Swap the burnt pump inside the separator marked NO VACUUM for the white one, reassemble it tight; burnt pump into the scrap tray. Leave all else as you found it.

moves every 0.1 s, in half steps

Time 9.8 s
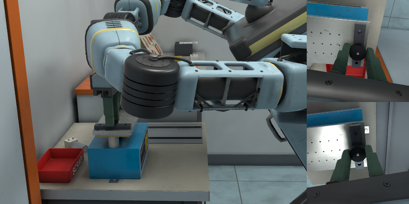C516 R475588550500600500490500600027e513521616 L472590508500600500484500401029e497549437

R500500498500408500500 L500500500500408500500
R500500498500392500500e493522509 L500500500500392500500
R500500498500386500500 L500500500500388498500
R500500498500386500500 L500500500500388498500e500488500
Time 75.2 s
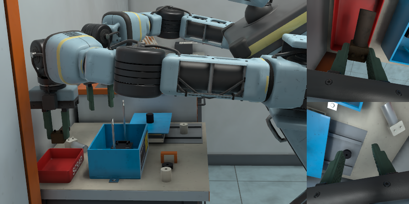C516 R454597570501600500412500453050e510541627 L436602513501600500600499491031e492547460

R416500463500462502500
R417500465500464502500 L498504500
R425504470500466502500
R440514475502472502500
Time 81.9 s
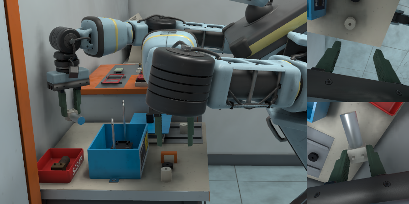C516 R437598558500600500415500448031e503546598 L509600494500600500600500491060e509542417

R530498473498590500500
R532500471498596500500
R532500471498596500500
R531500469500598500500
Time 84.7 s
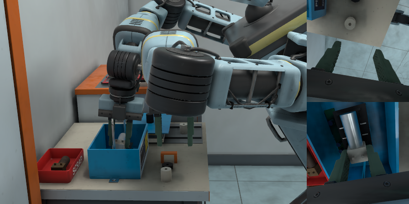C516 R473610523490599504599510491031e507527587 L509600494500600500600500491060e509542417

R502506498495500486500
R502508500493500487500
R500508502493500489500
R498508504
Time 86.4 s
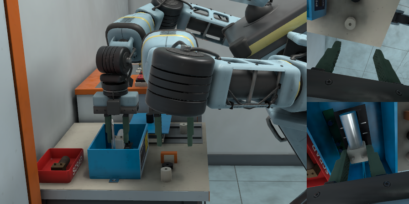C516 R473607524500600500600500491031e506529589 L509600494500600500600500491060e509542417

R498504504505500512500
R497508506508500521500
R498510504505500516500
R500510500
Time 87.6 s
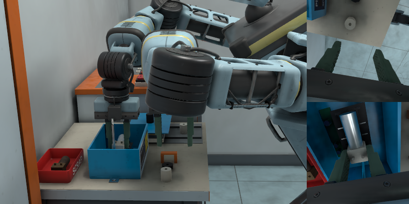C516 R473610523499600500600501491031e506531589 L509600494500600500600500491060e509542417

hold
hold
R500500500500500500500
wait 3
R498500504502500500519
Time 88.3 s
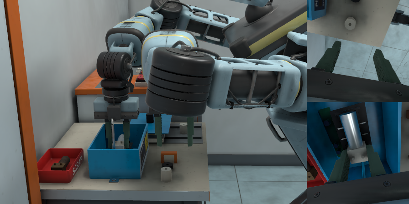C516 R473610523500600499600500491031e506531589 L509600494500600500600500491060e509542417

R499502506 L500500500498500500500
hold
hold
R500488500
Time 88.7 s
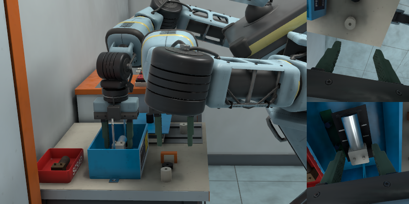C516 R473611524500600500600500491050e506531589 L509600494500600500600500491060e509542418

R500472500
R500450504
R503438510500496500500
R508450521500472500500
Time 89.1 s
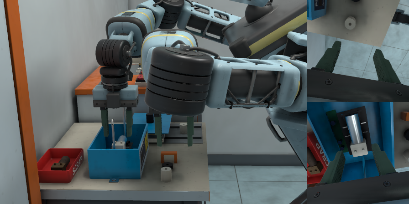C516 R473601525500600500600500492050e507526591 L509600494500600500600500491060e509542418

R511474535500444500496 L500500502
R516492549500422498500 L499500514
R520500563502408498500 L497500530
R522500568502402500500 L495500557
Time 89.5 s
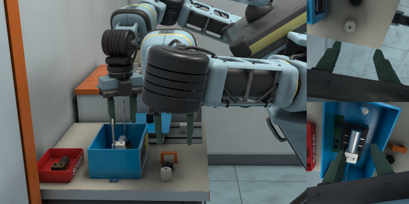C516 R476598535500600500589500545046e508526603 L509600497500600500600500491060e507542421

R522500568500402500500 L493498581
R522500568500402500500 L492498597e454484598
R522500566500402500500 L491498601
R522500566502402498500e522508566 L492504595
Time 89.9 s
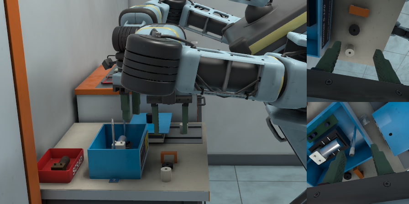C516 R481597550499600500535501594046e511529620 L507600517500600499600500491060e497539441

R522500566502402498500 L495518579
R522500566500402500500 L496544547
R522500566500402500500 L498566520
R522500566500402500500 L498560504
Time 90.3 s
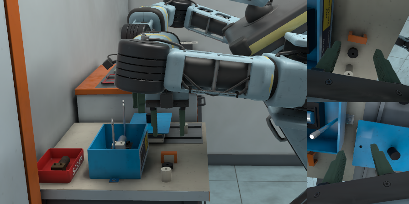C516 R485597565500600500462500593046e517533635 L506609529500600499600500491060e493544454

R520500567502402500500e537514561 L498538500
R522500566502402500500e541512559 L500518500
R522500566502404500500e543516556
R519504557500410498500e538520549
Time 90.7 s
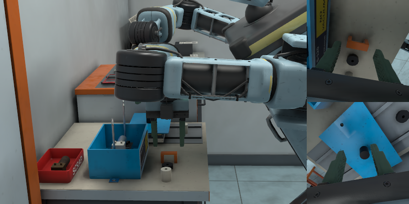C516 R490598580499600500410499544046e526537648 L506614529500600500600500491060e492548454

R514510543500424498500e529520536
R508518527500456500500e520516524
R505522516500484500500
R503514506
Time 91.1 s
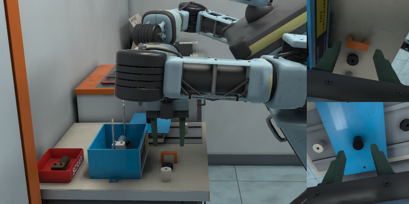C516 R492601587500600499400500508046e531540654 L506614529500600500600500491060e492548454

hold
hold
R498508500 L500512500
R498520500 L500526500
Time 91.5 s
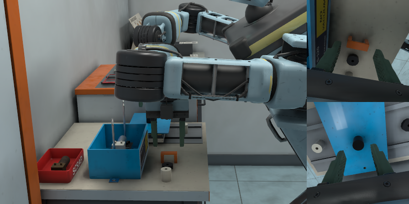C516 R492602587500600500400500509046e531541654 L506615529500600500600500491060e492548454

R500534500 L498538500500498500500e498514504
R500544498 L498544500
R498542498 L500532500
R498532500500502500500 L500518500500500500460
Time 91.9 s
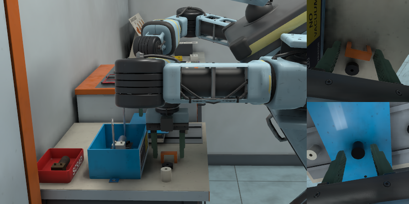C516 R492611587500600500400500509046e529545654 L506623529500600500600500492060e492552455

R500520500 L500506500500500500460
R500512500 L500502500500500500460
L500500500500500500490
L500500500500500500490
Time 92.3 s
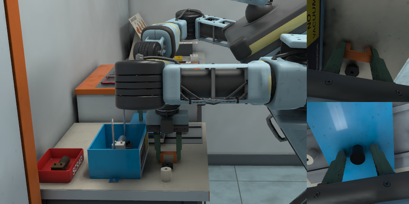C516 R492614587500600500400500510046e529546654 L506624529500600500600500492043e492552455

R500500500500500500460 L500500500500500500490
R500500500500500500460
R500500500500500500462
hold
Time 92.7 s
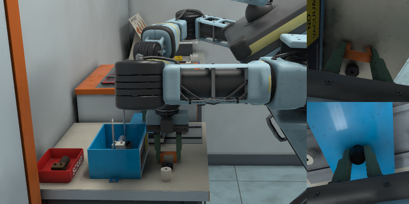C516 R492614587500600500400500510023e529546654 L506624529500600500600500492043e492552455

hold
hold
L500488500
L502472500
L502448500
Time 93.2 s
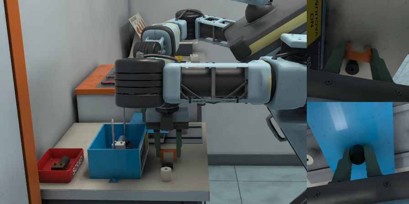C516 R492614587500600500400500510023e529546654 L506622529500600500600500492043e492551455

L500426500
L496414500
L488416501e509450491
Re500496498 L462440503502500498500e507468489
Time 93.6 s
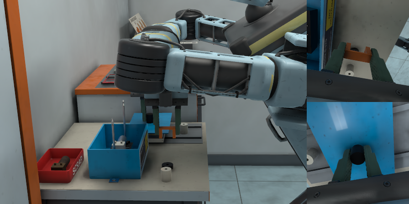C516 R492614587500600500400500510023e529547654 L505604529500600500600500492043e494541453

L434468508504502498500e503492488
L413490510506502499500e499506494
L405500510506500501500
L405502510504500502500
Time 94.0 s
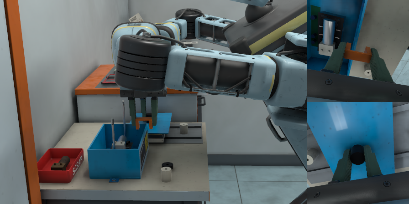C516 R492614587500600500400500510023e529546654 L488599530501600503600499491043e494542452

L413508510504500502500
L440530507506500501500
L468550505e496530500
L488552501504500500500e498526496
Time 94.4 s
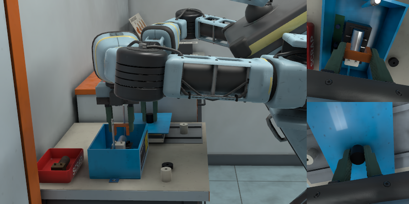C516 R492614587500600500400500510023e529546654 L474605532501600506600500491043e492547454

L496542500504500500500e499522492
L500530500e499516494
L500518500e500508498
L500508498
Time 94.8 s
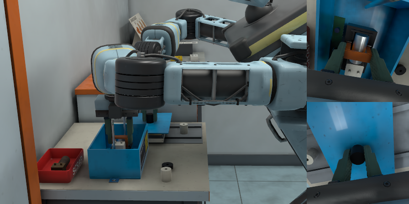C516 R492614587500600500400500510023e529546654 L474612532501600508600500491043e492551453

L500502496
L501502492
L499500492
L499500492494500501500
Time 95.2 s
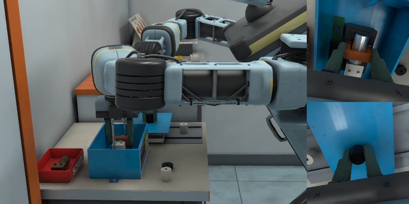C516 R492614587500600500400500510023e529546654 L474613532501600509600500491043e492551452

L499502494488500501500
L500502496486500501500
L500502498486500501500
L500502498
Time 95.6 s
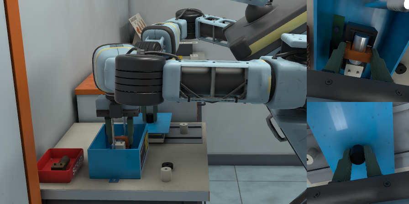C516 R492614587500600500400500510023e529546654 L474613532500600501600500491043e492550457

hold
hold
L500506498
L500512498
L500518498
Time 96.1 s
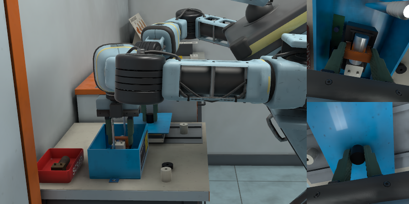C516 R492614587500600500400500510023e529546654 L474613532500600500600500491043e492550457

L500526498
L500530498
L500534498
L500536498
hold
L500530498
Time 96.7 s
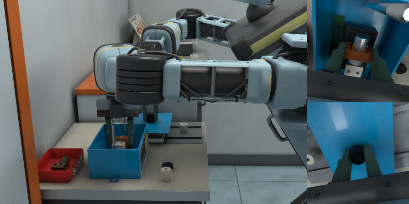C516 R492614587500600500400500510023e529546654 L474613532500600500600500491043e492550458

L500524498
L500516498
L500508498
L500502498
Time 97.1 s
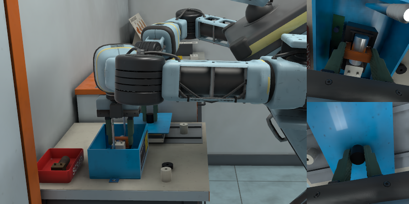C516 R492614587500600500400500510023e529546654 L474613532500600500600500491043e492550458

L500496500
hold
hold
L500496500500500500517
R500498500 L500498498
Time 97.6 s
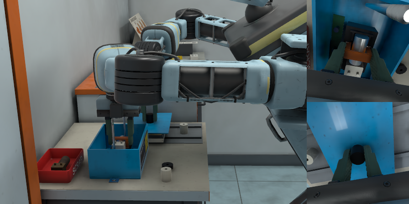C516 R492614587500600500400500510023e529546654 L474613532500600500600500491050e492550458

R500486500
R500470500 L500498500
R500446500 L500488502e502488498
R500422500 L502474500e502478500
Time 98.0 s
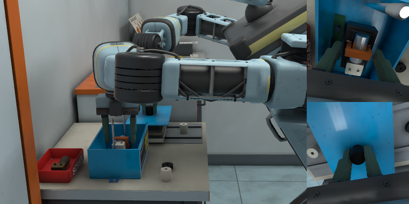C516 R492607587500600500400500509023e530543654 L473612532500600500600500491060e492549458

R498408500 L504452498
R498406498502500500500 L509440491
R495406488 L528452471
R492414475e492454475 L546478450
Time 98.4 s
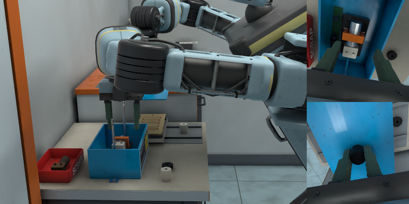C516 R491585586500600500400500509023e531535652 L478601528499600500600501491060e493543454

R486440451 L560492434
R478466432 L568498426500500498500e523490422
R471486418 L570502424
R470496412 L570502426
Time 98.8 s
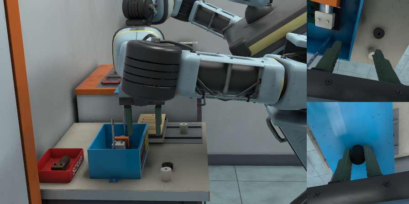C516 R486578570501600500400501509023e523528640 L493600512500600500600500491060e498542437

R470500410e453486420 L570500426
R470500410e459486419 L568500428
R470500410 L559500437
R470500410500500502500 L548502450
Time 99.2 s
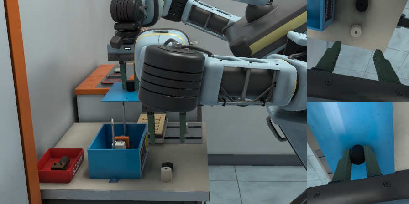C516 R480578550501600500400501509023e513526622 L506600497500600500600500491060e506542422

R470500410 L529502469500490498500
R470502414 L513500485500478498484
R474510428 L504500496498456500500
R481518443 L500500500498434500500
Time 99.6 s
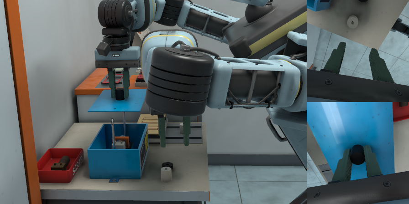C516 R474580532500600501400500509023e508527603 L509600494500600500599500516044e509542417

R489520469 L500500502500422500500e502490500
R497518490e499502492 L500500500500424500500
R500516500 L500500500500442500500
R500512502 L500500500500464500500
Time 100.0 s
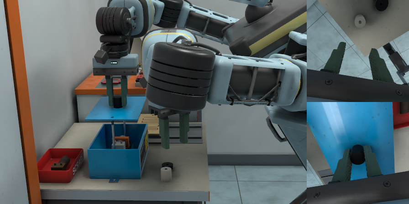C516 R473584530500600500400500509023e507529599 L509600494500600500580500560044e509540418

R500510502 L500500500500482500500
hold
hold
hold
R500506500
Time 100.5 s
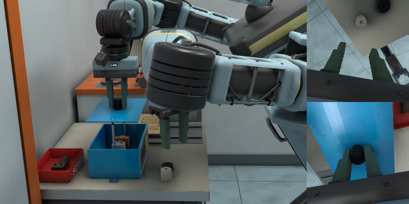C516 R473585530500600500400500509023e507529600 L509600494500600500577500564044e509540418

R500514500
R500518500
R500514500
R502508500
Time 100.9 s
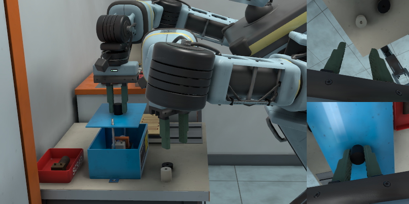C516 R473588530500600500400500509023e506531600 L509600494500600500577500564044e509540418

hold
hold
hold
R500508500
R500522500
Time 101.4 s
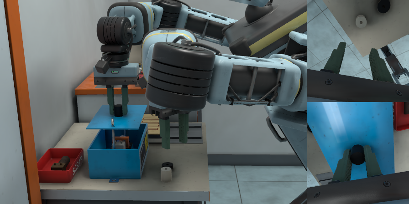C516 R473590530500600500400500509023e506532600 L509600494500600500577500564044e509540418

R500538500
R500546500
R500546502
R500538500
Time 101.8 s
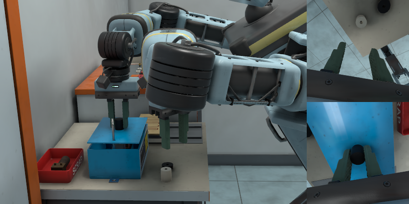C516 R473600530500600500400500509023e505536600 L509600494500600500577500564044e509540418

R500526500
R502514500
hold
R500500500500500500523
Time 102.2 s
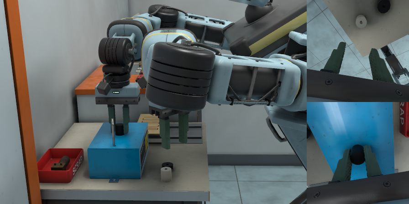C516 R473603530500600500400500509023e504538600 L509600494500600500577500564044e509540418

hold
hold
hold
hold
hold
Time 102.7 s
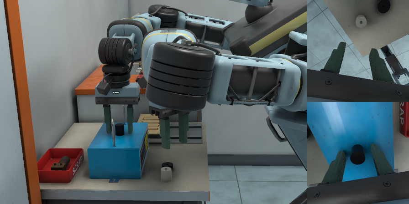C516 R473603530500600500400500509046e504538600 L509600494500600500577500564044e509540418

R500486500 L495502507
R500468500 L487504515
R500440502 L480516524
R503420506 L477530530
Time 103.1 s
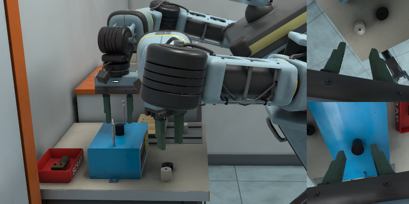C516 R474593530500600500400500509046e505535600 L506603498500600500577500564044e507541421

R516420521 L480544526
R534436541500500500497e522458550 L487550515e483522518
R554464564e527466574 L495540507e491516509
R567488578 L498526502e496512502
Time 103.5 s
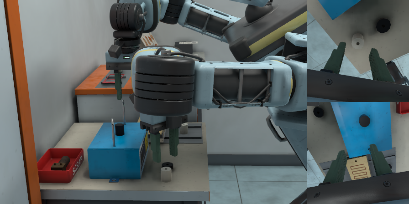C516 R482582541499600500400499509043e509526610 L504612501500600500577500564044e503546425

R570500586500500498500
R572500586 L500504500
R572500584
R572500584
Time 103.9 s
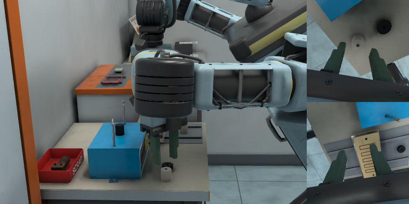C516 R497581559499600500400499509043e518526631 L504613501500600500577500564044e503546425

R572502586e560502587
R572504584
R569514582
R565532577
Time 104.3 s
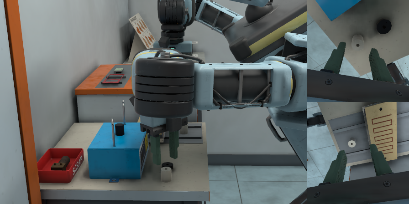C516 R513583578499600500400499509043e532528650 L504613501500600500577500564044e503546425

R549562558500500498500
R531588535e525546538
R516596517e503544516
R504590504e488542505
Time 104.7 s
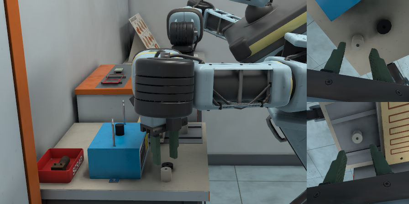C516 R518602585500600500400500509043e538538659 L504613501500600500577500564044e503546425

R502568500e486534497
R500542500e492518499
R500520500e496510498
hold
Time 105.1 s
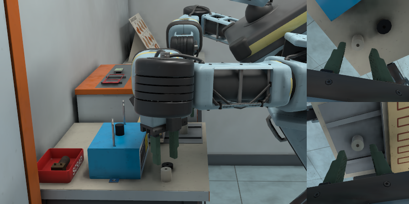C516 R518610585500600500400500509043e536543659 L504613501500600500577500564044e503546425

hold
hold
R500514500 L500514500
R500528500500498500500 L500530500
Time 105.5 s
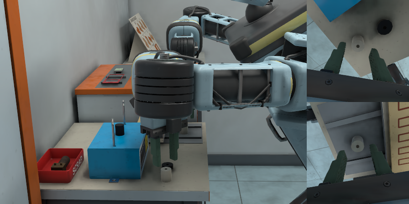C516 R518612585500600501400500509043e536544659 L504615501500600500577500564044e503547425

R500544500 L500544500
R500550498498500500500 L498550500
R500538500 L500538500
R500520500 L500520500
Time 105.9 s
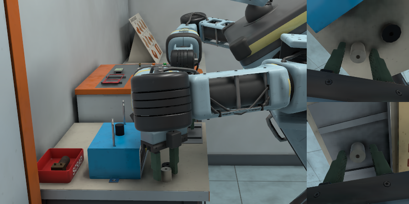C516 R518621585500600500400500509043e534550659 L504624501500600500577500564044e502553426

L500508500
hold
R500500500
R500500500500500500460 L500500500500500500460
R500500500500500500460 L500500500500500500460
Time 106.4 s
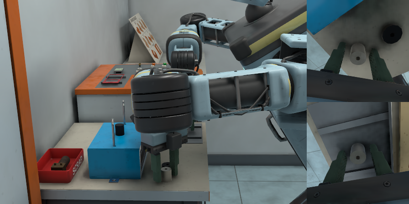C516 R518622585500600500400500509043e534550659 L504624501500600500577500564039e502553426

R500500500500500500460 L500500500500500500462
hold
hold
R500500500500500500461
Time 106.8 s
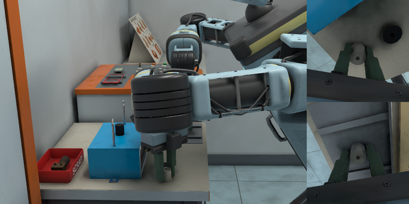C516 R518622585500600500400500509025e534550659 L504624501500600500577500564025e502553426

hold
hold
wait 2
R500486500 L500486500
R500468500e504476500 L500468500e502492500
